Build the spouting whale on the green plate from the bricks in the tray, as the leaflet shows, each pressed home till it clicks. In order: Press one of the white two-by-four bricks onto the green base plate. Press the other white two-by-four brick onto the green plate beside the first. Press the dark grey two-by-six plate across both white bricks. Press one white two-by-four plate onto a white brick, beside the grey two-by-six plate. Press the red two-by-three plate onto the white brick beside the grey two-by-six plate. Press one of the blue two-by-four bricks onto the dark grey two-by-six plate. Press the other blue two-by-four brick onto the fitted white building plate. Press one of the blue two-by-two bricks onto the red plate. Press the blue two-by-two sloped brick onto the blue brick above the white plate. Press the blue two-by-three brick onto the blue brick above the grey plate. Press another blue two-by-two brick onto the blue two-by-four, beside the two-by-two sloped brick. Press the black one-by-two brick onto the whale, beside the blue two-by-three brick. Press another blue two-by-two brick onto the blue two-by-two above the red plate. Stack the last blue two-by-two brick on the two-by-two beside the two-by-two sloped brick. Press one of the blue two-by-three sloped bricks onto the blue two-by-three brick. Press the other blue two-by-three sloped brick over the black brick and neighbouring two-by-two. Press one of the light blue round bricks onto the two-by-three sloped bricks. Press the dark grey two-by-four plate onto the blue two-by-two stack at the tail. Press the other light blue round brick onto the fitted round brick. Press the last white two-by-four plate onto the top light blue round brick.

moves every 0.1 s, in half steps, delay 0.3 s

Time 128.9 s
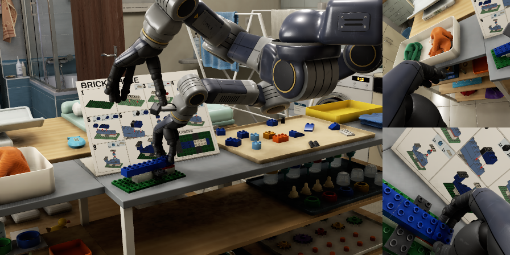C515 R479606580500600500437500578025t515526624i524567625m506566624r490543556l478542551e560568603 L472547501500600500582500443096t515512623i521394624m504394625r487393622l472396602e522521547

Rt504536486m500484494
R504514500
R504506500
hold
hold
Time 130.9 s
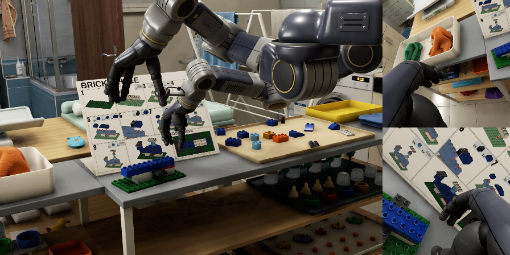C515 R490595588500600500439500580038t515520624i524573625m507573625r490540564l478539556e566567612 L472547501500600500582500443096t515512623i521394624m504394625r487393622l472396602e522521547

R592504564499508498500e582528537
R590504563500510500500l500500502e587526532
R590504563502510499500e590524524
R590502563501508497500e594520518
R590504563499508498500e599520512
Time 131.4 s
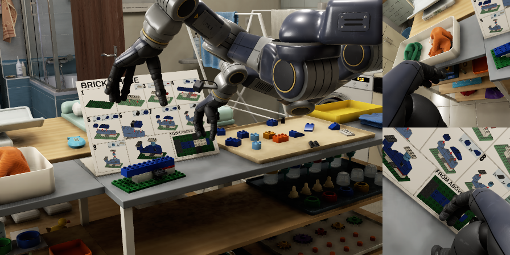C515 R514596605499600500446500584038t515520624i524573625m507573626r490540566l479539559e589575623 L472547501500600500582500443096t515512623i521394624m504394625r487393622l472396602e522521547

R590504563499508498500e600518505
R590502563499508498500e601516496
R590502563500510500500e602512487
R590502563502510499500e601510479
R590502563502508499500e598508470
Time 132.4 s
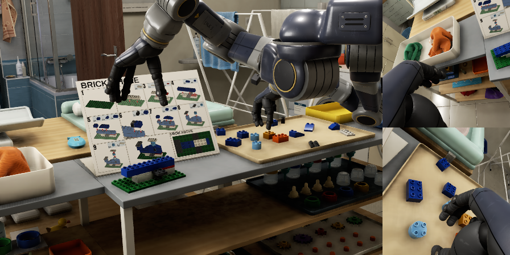C515 R565598642500600499461501592038t515520624i524573625m507573626r490540566l479539559e643583615 L473547502500600500582500443096t515512623i521394624m504394625r487393622l472396602e522521547

R590502563502510499500e553494454
R590502563502510499500e545494460
R589502561500508500500e538492464
R590502563500508500500e525498469
R590502563502510499500e495524470
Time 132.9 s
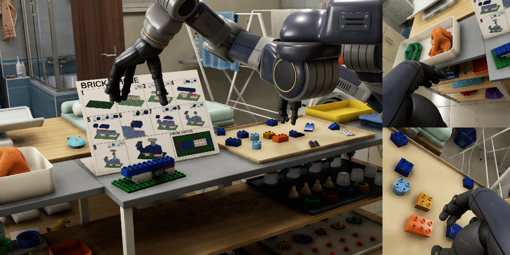C515 R587599658500600500468500595038t515520624i524573625m507573626r490540566l479539559e660582602 L473547502500600500582500443096t515512623i521394624m504394625r487393622l472396602e522521547

R589504561500510500500e476536477
R587504561500508500500e479524489
R587502561502508499500e478516500
R589500561502508499500e474514510
R586502559502510499500e468512518
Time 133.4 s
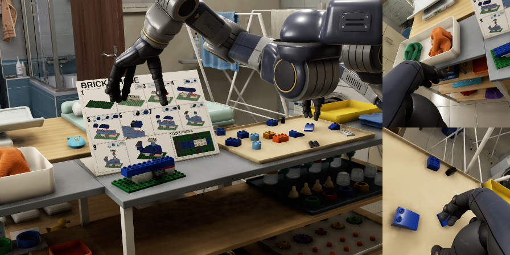C515 R612600675499600499476501597038t515520624i524573625m507573626r490540566l479539559e660587596 L473547502500600500582500443096t515512623i521394624m504394625r487393622l472396602e522521547

R581506555501510497500e468508523
R568512545501506497500e470508522
R551516534502504499500e475508518
R528510517e485504510
Re493500503
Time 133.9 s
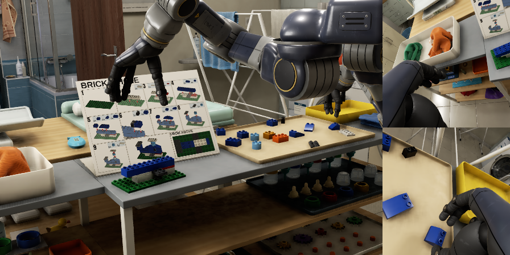C515 R634602691500600499483501599038t515520624i524573625m507573626r490540566l479539559e652589600 L473547502500600500582500443096t515512623i521394624m504394625r487393622l472396602e522521547

hold
hold
R501498497
hold
R492510496e487510499
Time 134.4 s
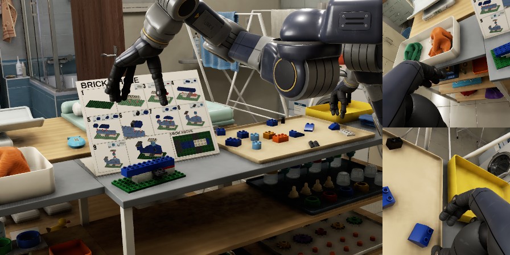C515 R638604693500600500484500599038t515520624i524573625m507573626r490540566l479539559e650590601 L473547502500600500582500443096t515512623i521394624m504394625r487393622l472396602e522521547

R479528491e467524493
R477540489e463528486
R487542494e467522485
R497534497e475516490
R501522497e485510495
R503508497
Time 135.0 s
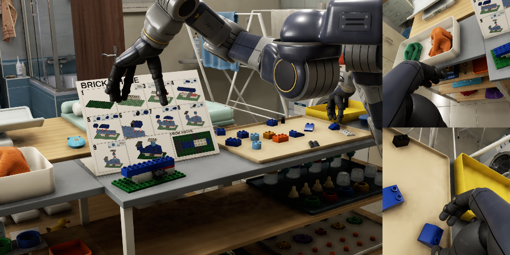C515 R634610692500600500484500599038t515520624i524573625m507573626r490540566l479539559e643595598 L473547502500600500582500443096t515512623i521394624m504394625r487393622l472396602e522521547

R501500497
hold
hold
hold
hold
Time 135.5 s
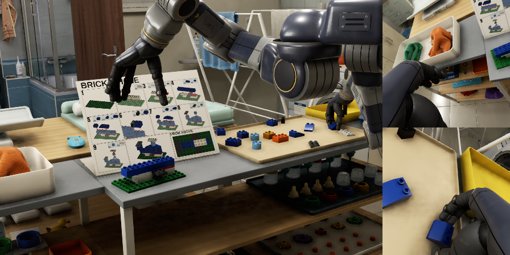C515 R634615692500600500484500599038t515520624i524573625m507573626r490540566l479539559e641597597 L473547502500600500582500443096t515512623i521394624m504394625r487393622l472396602e522521547

R499498496
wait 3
Rt500505500i500495500m500494500
R501496497500498500500
R501494497t500505500i500495500m500494500
R501488497500502500500t500505500i500495500m500495500
R501464497t500506499i499498500m500496499
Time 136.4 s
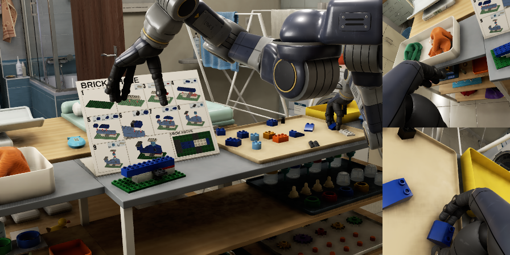C515 R634615692500600500484500599031t515523624i524570625m507569626r490540566l479539559e641597597 L473547502500600500582500443096t515512623i521394624m504394625r487393622l472396602e522521547

R496442495t502519495i499492498m499491496r500500498l500500498
R470442477500498500500t503531489i498487496m499486493r500500497
R442454460l501500497
R423472448500496500500i498486496m499485494r500500497
R414484442500494500500t502528490r500500497l501501498e478516482
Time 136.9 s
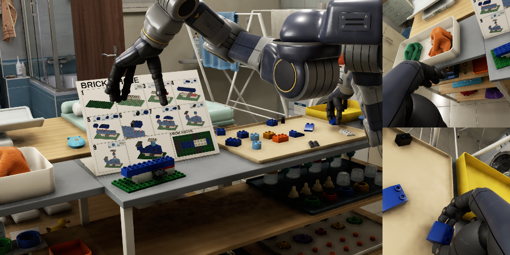C515 R633606692500600500484500599027t515525625i524567625m506567626r490540565l479539558e642595600 L473547502500600500582500443096t515512623i521394624m504394625r487393622l472396602e522521547

R411490439498494501500t502527491l501501498e478516481
R411492439498494501500t502525492i499487496m500486495r500500497l500500498e475514484
R411494439500494500500t502523493i499488497m500487496l500500498e474514486
R412494441500494500500t502522493i499489497m500488496r500501497l500500498e475512490
R412492441t502520494i499490497l500501498e474508495
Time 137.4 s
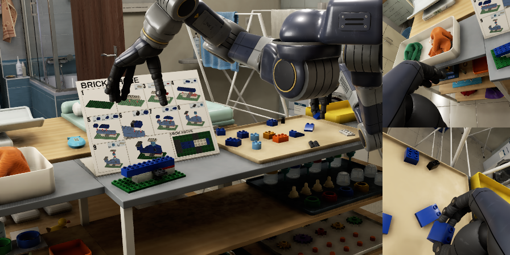C515 R611600677500600500480500598026t515526624i523567625m506567625r490540561l479540555e636599596 L473547502500600500582500443096t515512623i521394624m504394625r487393622l472396602e522521547

R411492439498496501500t501519495m499489496r500501498e476506498
R413492439500494500500t501518495i499491498l500501499e476504505
R414494441500494500500m499490496r499501499l500501499e476502511
R412494441498494501500r499501499e474498516
R412492441498494501500e472494523
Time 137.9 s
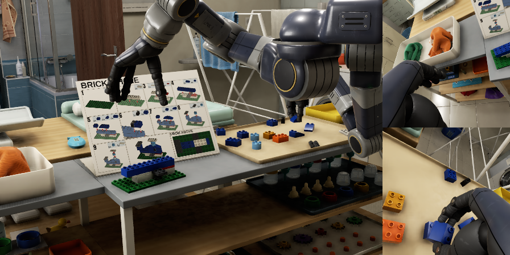C515 R584599660501600500475500597026t515525625i524567625m506567626r490541557l479541552e629601594 L473547502500600500582500443096t515512623i521394624m504394625r487393622l472396602e522521547

R412492441500494500500e467492527
R414492441500494500500r500501499e463490531
R414492441500494500500e457486533
R412494441500494500500e451482533
R412494441501494502500e444480532
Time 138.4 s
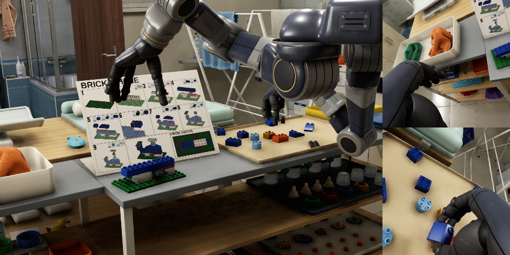C515 R562597646501600500470500596026t515525624i524567626m506567626r490542556l478542551e620600601 L473547502500600500582500443096t515512623i521394624m504394625r487393622l472396602e522521547

R414492441e436478528
R414492441498496501500e430474524
R411492439498494501500e427472517
R414494441500494500500e424472509
R414492441501494502500e424472503
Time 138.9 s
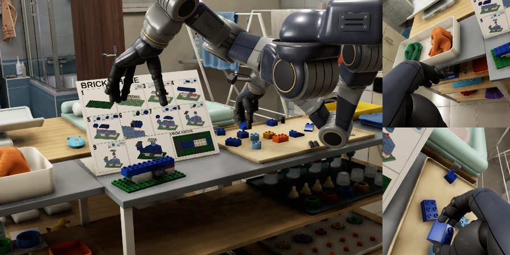C515 R538596630500600500466500594026t515525624i524567626m506567626r490543556l478542551e604594609 L473547502500600500582500443096t515512623i521394624m504394625r487393622l472396602e522521547

R414492441501494502500e424470496
R414492441500494500500e424468490
R414494441498494501500e425466483
R414494442499494503500e430464477
R415496444501494502500
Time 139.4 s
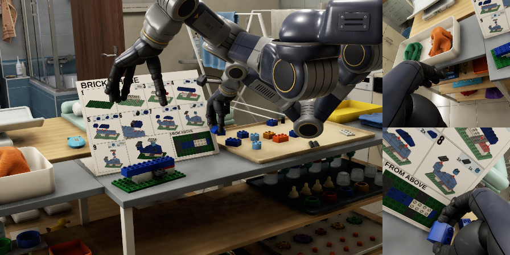C515 R513594615501600500461500592026t515525624i524567626m506567626r490543556l478542551e583586609 L472547501500600500582500443096t515512623i521394624m504394625r487393622l472396602e522521547

R420500447501494502500
R434508454
R451514467501498502500
R477510483500498500500
R496504495
